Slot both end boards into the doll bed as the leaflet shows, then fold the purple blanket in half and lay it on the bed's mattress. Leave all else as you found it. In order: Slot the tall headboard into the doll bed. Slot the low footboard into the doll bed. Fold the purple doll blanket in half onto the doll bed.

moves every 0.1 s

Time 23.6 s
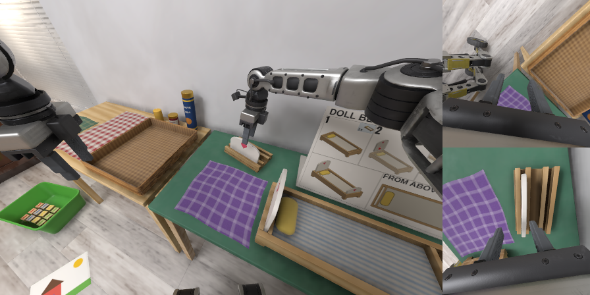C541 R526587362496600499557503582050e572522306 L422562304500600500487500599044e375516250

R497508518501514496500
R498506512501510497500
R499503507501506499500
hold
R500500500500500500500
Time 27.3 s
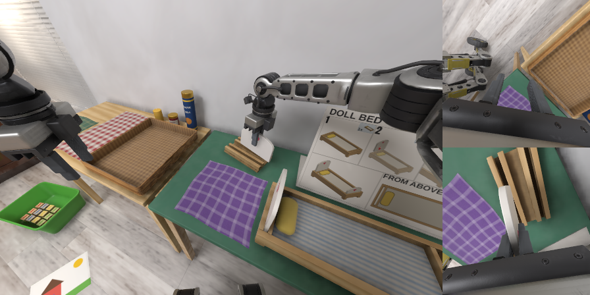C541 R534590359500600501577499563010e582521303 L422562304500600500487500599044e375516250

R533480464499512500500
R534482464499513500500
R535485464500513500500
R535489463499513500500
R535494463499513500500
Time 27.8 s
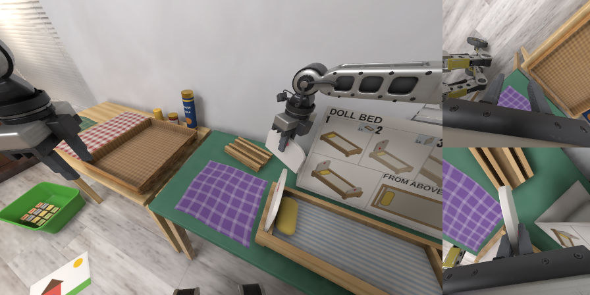C541 R554580338500600501591500542010e605514287 L422562304500600500487500599044e375516250

R536499463499512500500
R537503462499512500500
R536505462499512500500
R535504464500512500500
R532504467500511500500
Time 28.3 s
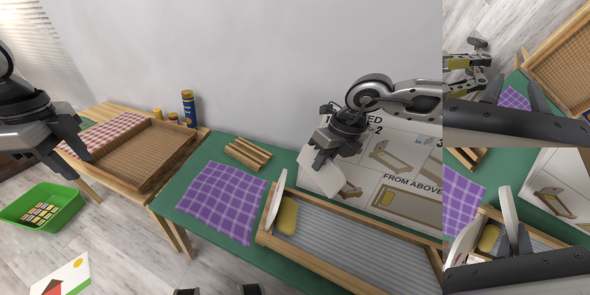C541 R573581318500600501598500521010e622520265 L422562304500600500487500599044e375516250

R524503474499509500500
R516502483499506500500
R508501492
hold
hold
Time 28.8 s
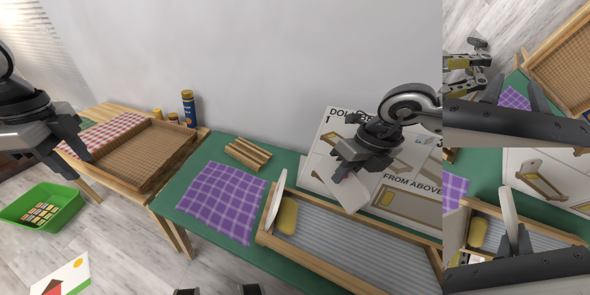C541 R580582310499600500599500512010e627525254 L422562304500600500487500599044e375516251

hold
B500500497
B500500487
B500500473
R501500499 B500500459
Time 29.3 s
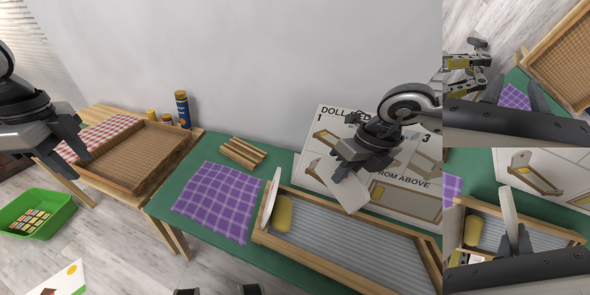C541 R580582310500600500599500512010e626525256 L422562304500600500487500599044e374516249

L501500501 B500500447
B500500438
R501500500 B500500431
B500500426
B500500424
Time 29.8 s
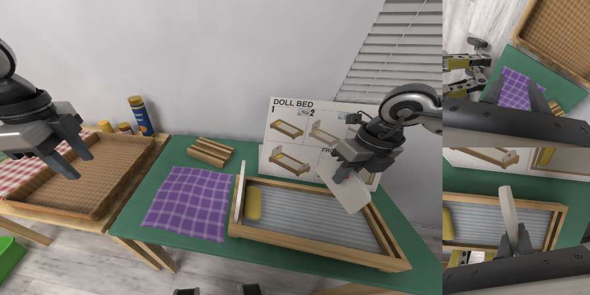C541 R581582309500600500599500512010e626525257 L423562305500600500487500599044e374516247

L501500500 B500500426
B500500431
L500500500 B500500439
B500500448
B500500460
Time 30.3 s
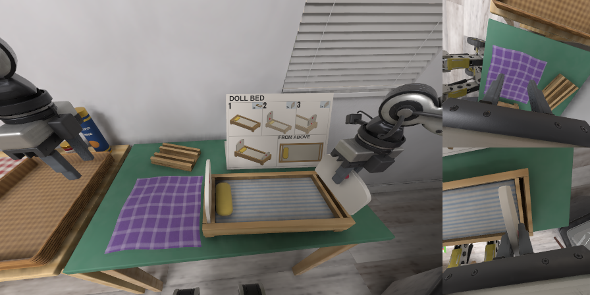C541 R581582309499600500599501512010e626525256 L423562305500600500487500599044e375516249

L499500499 B500500473
R499499501 B500500488
L499500499
hold
hold
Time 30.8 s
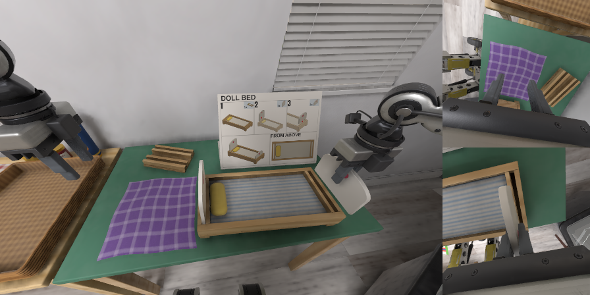C541 R580582310500600500599500512010e627525254 L422562304500600500487500599044e375516251

R500500500
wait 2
R501501506500501500500
R502503512
R503508516500502500500
R503514517
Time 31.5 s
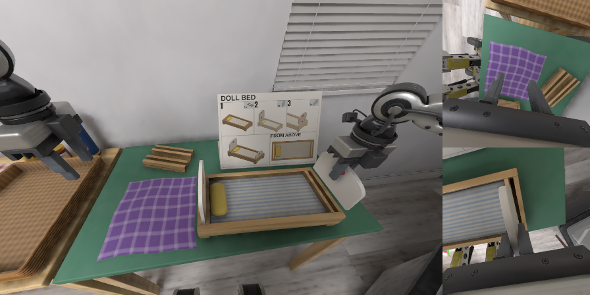C541 R581584314500600500600500510010e626524257 L423562304500600500487500599044e375516251

R502516511501502500500
R501514504
R500508500
hold
hold
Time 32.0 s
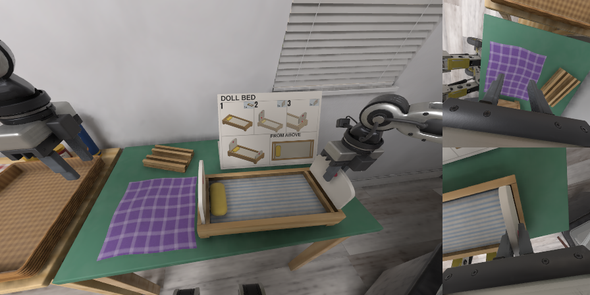C541 R582589317500600501600500508010e625525259 L422562304500600500487500599044e375516251

hold
R500500500
R500503501
R500505501499499500500
R500506501
R500506500
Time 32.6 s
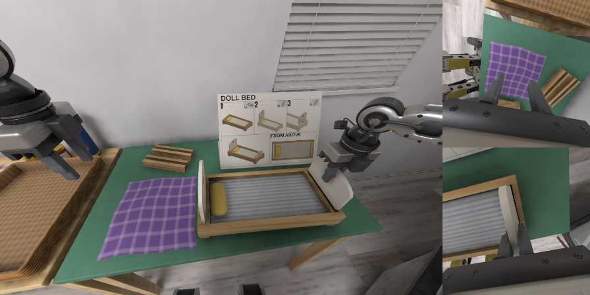C541 R582591317499600500600501509010e625525260 L423562304500600500487500599044e375516251

R500505500
R500505500
R500505500
R500506500
R500506500500500501500
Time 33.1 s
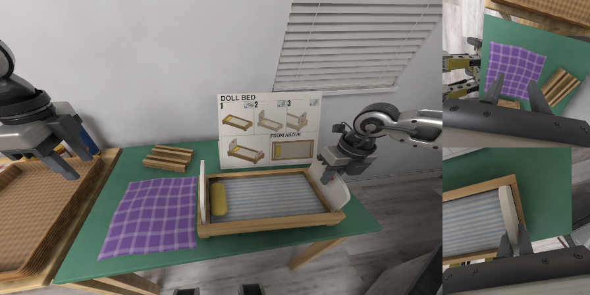C541 R582595317500600500600500509010e625526261 L423562304500600500487500599044e375516251

R500505500
R500505499
R499506500
R499506500
R500505500
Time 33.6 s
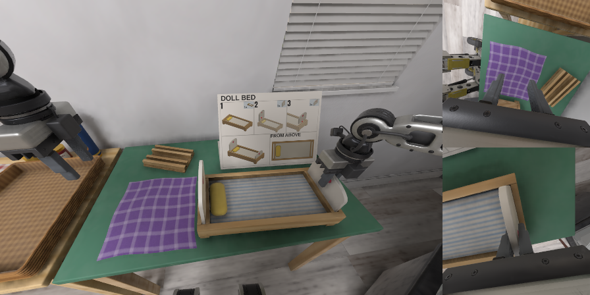C541 R582598317499600500600501508010e625526261 L422562304500600500487500599044e375516250

R500505500
R500505500
R499505500
R499505500
R500505500
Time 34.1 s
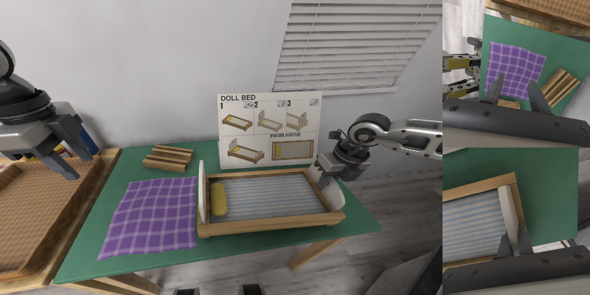C541 R582600317499600500600501508010e624527261 L422562304500600500487500599044e375516251

R500505500
hold
hold
hold
hold
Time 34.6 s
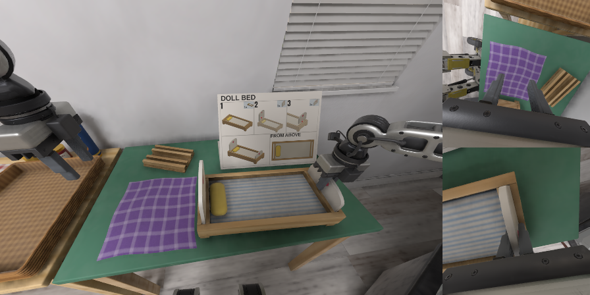C541 R582601317499600500600501509010e624527262 L423562304500600500487500599044e375516251

hold
hold
hold
hold
hold
hold
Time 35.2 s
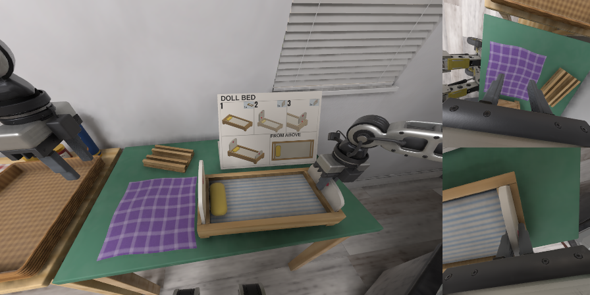C541 R582601317499600500600501509010e624527262 L423562304500600500487500599044e375516251

R500500500500500500535 L500501500
L500503500
L500505500
R500499500 L500506500
R500491500 L501508500
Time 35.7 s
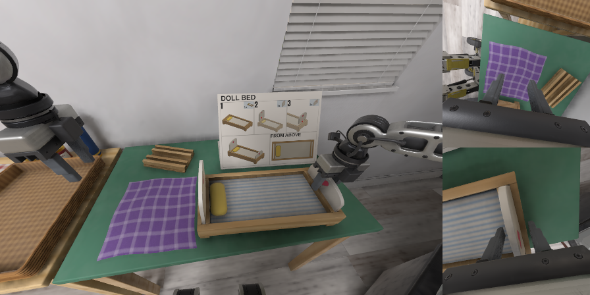C541 R582601317499600500600501509045e624527262 L422564304500600500487500599044e375517250

R499480500 L501510501
R498468500500499500500 L501512501
R494460499500498500500e499489499 L501513501500501500500
R479462498500494500500 L501515501
R463469498500489500500 L500516501
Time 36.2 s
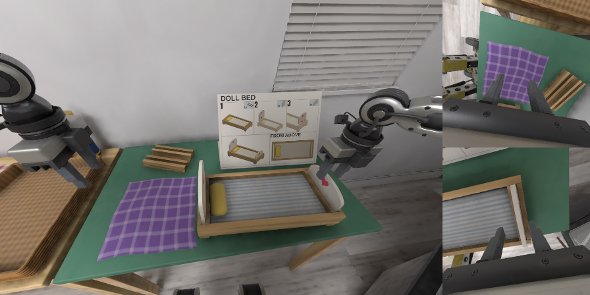C541 R578585317499600501599501513045e624523261 L423570305500600500488500599044e375519251

R452476497499485500500 L500517501
R447481497499484500500 L501517500
R446483496500484500500e474479534 L501517501
R446484496500483500500 L501517501500501500500
R446483496500483500500 L501518501
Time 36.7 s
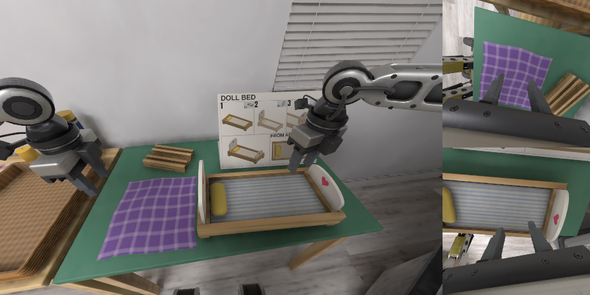C541 R550574315500600500591500541045e612513278 L423579305500600500488500599044e375521252

R446483497500484500500 L501518501
R446485497500484501500 L501517501
R445487497500483501500e458485527 L501517501e501501503
R444491497500483500500e454487526 L501517501e501500503
R444494497500483500500e451491524 L501517501501501500500
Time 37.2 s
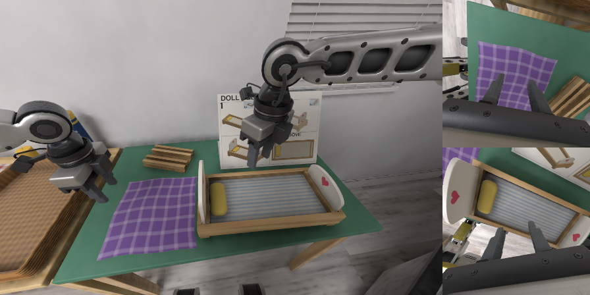C541 R521566314500600500574500567045e590505294 L424589306500600500488500599044e375522254

R444499496500483501500e450497521 L501517501
R444501496500484501500e449499517 L501517500
R444502496500484500500 L501517501
R443502497500484500500 L501517501
R443502497500483501500 L501517501
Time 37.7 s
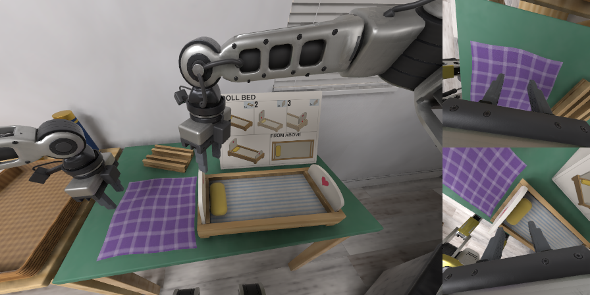C541 R491567312500600499551500586045e562505303 L425598306500600500489500599044e376525256

R445504497501483501500 L501516500500501500500
R451512497501482501500 L500515500
R460524498501482500500 L500515501
R476539500500482500500 L501514501
R490550500500482501500 L501513500
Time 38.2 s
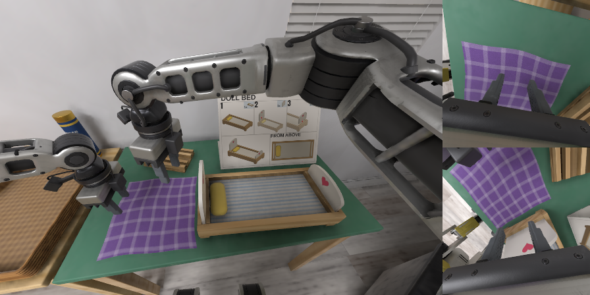C541 R468577310501600499520501598045e539513304 L425606306500600500490500600044e377527258

R498556501501483501500 L500511500
R500556500501484500500 L500510500
R500553500500487500500 L500509500
R501548500500490501500 L500508500
R501538501500494501500 L500505500
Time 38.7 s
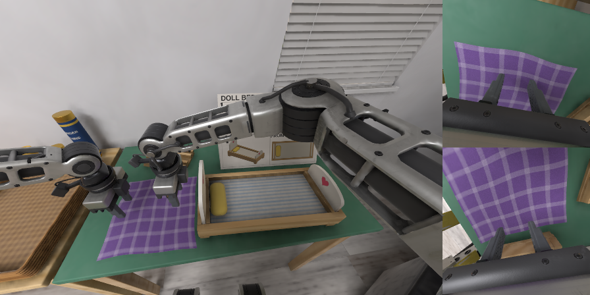C541 R467605310500600499493501600045e536529306 L425612306500600500490500600044e377529260

R500527500501497500500 L500503500
R500514500
R500504500500500500500
hold
hold
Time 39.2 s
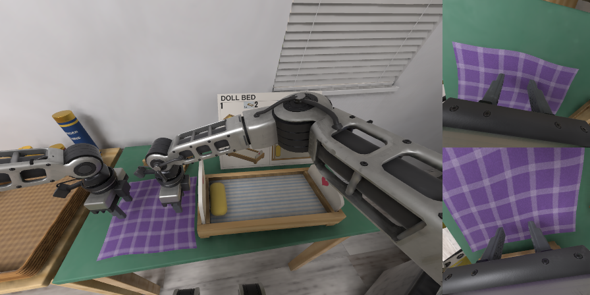C541 R467612311500600500490500600045e535533305 L425612306500600500490500600044e377529260

R500505500 L500506500
R500511500 L501511500
R500514500 L500513500
R500512500e497504499 L500512501
R500509500 L500509500e502501505
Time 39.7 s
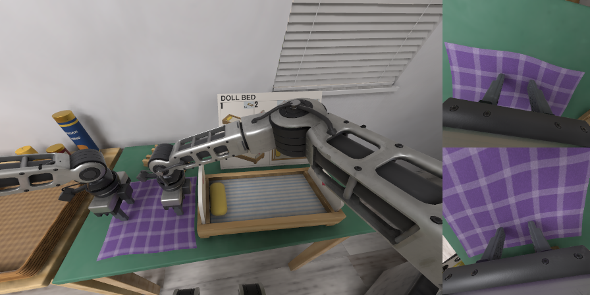C541 R467617310500600500490500600045e534536305 L425617306500600500490500600044e378531261

R500505501 L500506500e502498504
R500504500 L500504501
R500505500 L500505500
hold
hold
L500504500
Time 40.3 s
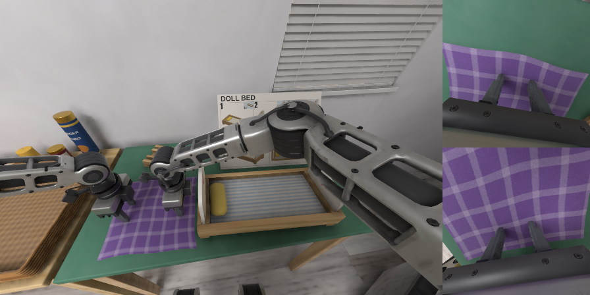C541 R467619311500600500491500600045e533536305 L425619307500600500490500600044e378531263

R500503500 L500503500
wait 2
R500503500500500500490 L500503500500500500490
R500503500500500500490 L500503500500500500490
R501503500500500500490 L500503501500500500490
R501503500500500500490 L500503500500500500490
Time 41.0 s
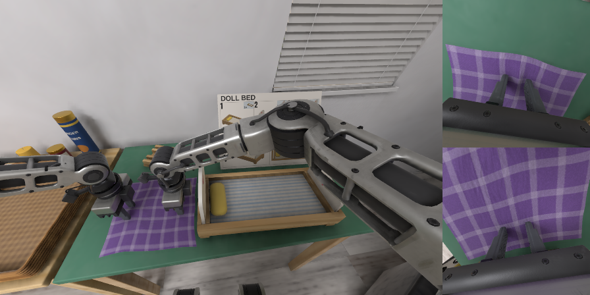C541 R467619311500600500491500600026e533536305 L425619307500600500490500600026e378531263

R500503500500500500490 L500503500500500500490
R500503500500500500490 L499503500500500499490
R501503500500500500492 L499503500500500499491
R501503500500500500491 L499503500500500500491
L500503500500500500495
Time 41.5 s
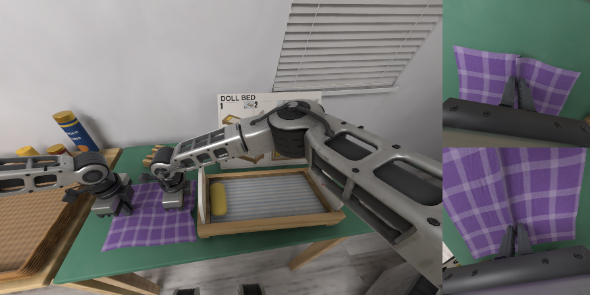C541 R467619311499600500491500600008e534536305 L425619307500600500491500600007e378531263

hold
hold
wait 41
R500494501 L500494499
R500483501 L500483499
R500470500500500500494 L500471500
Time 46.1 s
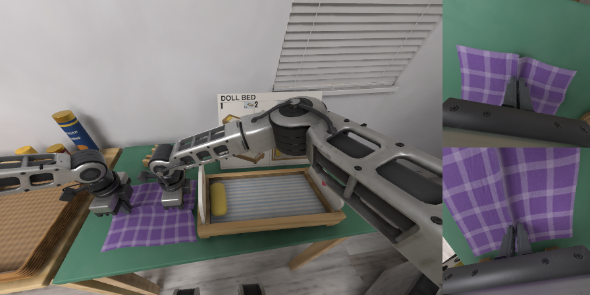C541 R467616311500600500490500600006e534534305 L425616306500600500490500600002e378530261

R501463500 L500463500
R500460500 L500461500
R500460500 L500461500
R500460500 L500460500
R500459500 L500458500e500486495
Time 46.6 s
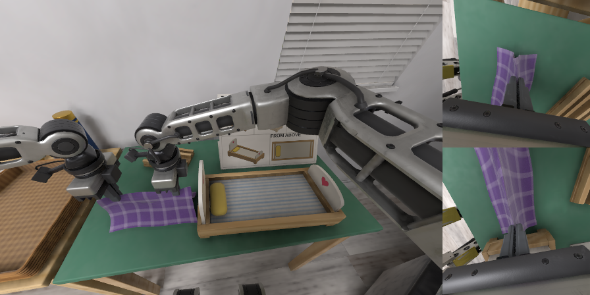C541 R467597311500600500491500600002e537523306 L425597307501600500491500600002e376525256

R500456500 L500456500
R500453500 L500454500
R500450500 L500450500
R500448500 L500447500
R500446500 L500446500e504481500
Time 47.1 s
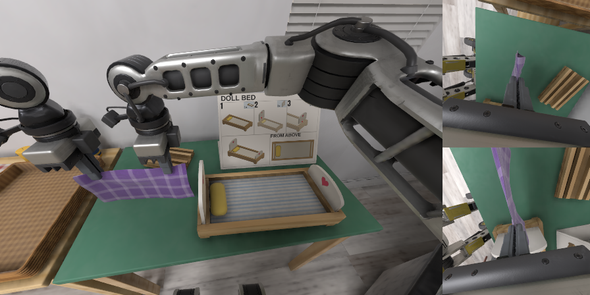C541 R467569311500600500491500600002e539510304 L425569307501600500490500600002e376518254

R500446500 L500447500
R501446500 L501447501
R505448501 L505448502
R519457506 L518457506
R534468511 L534468510e522473524
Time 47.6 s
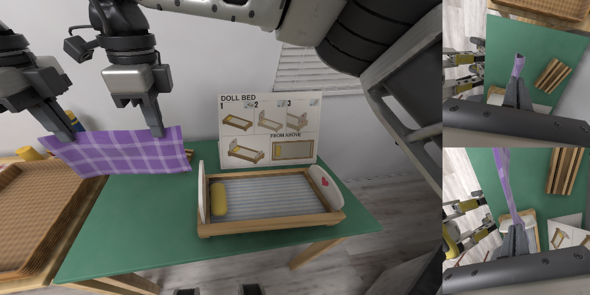C541 R471541312500600500490500600002e541498299 L428542308501600500490500600002e380507258

R546482514 L546482514e528473529
R551492515 L551491516
R552496515 L552496516
R552496516500501499500e545501497 L552496516
R552496515e543501494 L552496516
